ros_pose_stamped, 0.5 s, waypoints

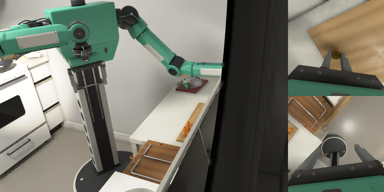R 485 -125 370, 0 0 -100, 0 -100 0, 110. L 556 618 41, -1 1 -100, 3 -100 -1, 27. Base. Camera 1375 -326 724, -81 39 -43, 48 87 -11
right_pose: {position: {x: 0.4848, y: -0.1251, z: 0.3702}, orientation: {x: 1.000, y: 0.000, z: -0.001, w: 0.001}}
right_gripper: {position: 0.1100}
left_pose: {position: {x: 0.5556, y: 0.6183, z: 0.0405}, orientation: {x: -1.000, y: -0.014, z: 0.003, w: 0.005}}
left_gripper: {position: 0.0265}
base: {forward: 0.0000, left: 0.0000, turn_left: 0.000}

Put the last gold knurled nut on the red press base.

right_pose: {position: {x: 0.4844, y: -0.1252, z: 0.3704}, orientation: {x: 1.000, y: 0.000, z: -0.001, w: 0.000}}
left_pose: {position: {x: 0.3982, y: 0.6247, z: 0.0689}, orientation: {x: -0.999, y: -0.029, z: -0.012, w: 0.011}}
left_gripper: {position: 0.0000}
